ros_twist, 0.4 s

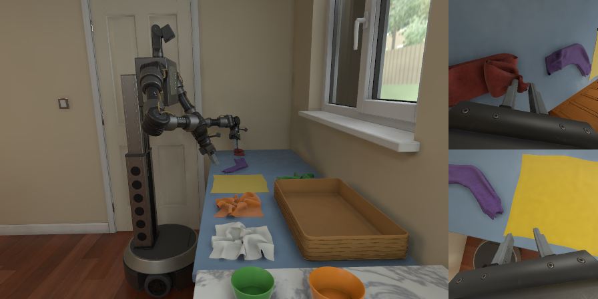R 388 -300 897, 40 16 -90, 39 -92 1, 42. L 530 215 861, 4 -49 -87, -36 -82 45, 23. Base. Camera 431 -1753 1299, 0 98 -22, 100 -1 -2

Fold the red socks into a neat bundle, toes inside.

right_twist: {linear: {x: 0.000, y: 0.000, z: 0.000}, angular: {x: 0.00, y: 0.00, z: 0.00}}
right_gripper: {position: 0.042}
left_twist: {linear: {x: 0.022, y: 0.020, z: -0.013}, angular: {x: 0.45, y: -0.10, z: 0.07}}
left_gripper: {position: 0.040}
cmd_vel: {linear: {x: 0.000, y: 0.000}, angular: {z: 0.000}}
